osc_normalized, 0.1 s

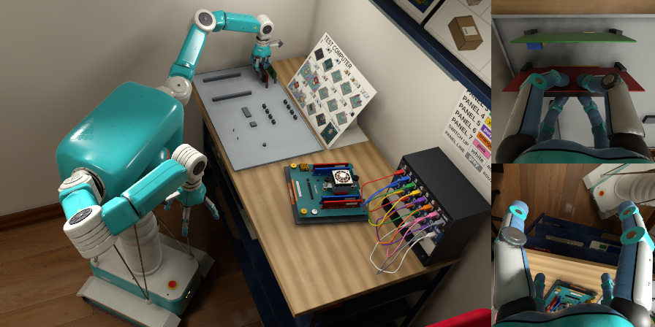R 367 -176 242, 0 -1 -100, -24 97 -1, 126, tips 0 -73 123, 72 0 123, 0 72 123, -72 0 123. L 190 787 70, 0 0 -100, 100 -1 0, 20, tips 0 16 122, 16 0 122, 0 -17 122, -17 0 122. Base. Camera 781 -870 1326, -24 63 -73, 91 41 5

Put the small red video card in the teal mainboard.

[0.000, 0.000, 0.000, 0.000, 0.000, 0.000, -1.00, 0.000, 0.000, 0.000, 0.000, 0.000, 0.000, 0.000, 0.000, 0.000, 0.000, 0.000, 0.000, 0.005, -0.003, 0.082, 0.000, 0.000, 0.000, 0.93, 0.000, 0.000, 0.000, 0.000, 0.000, 0.000, 0.000, 0.000, 0.000, 0.000, 0.000, 0.000, 0.000, 0.000, 0.000]
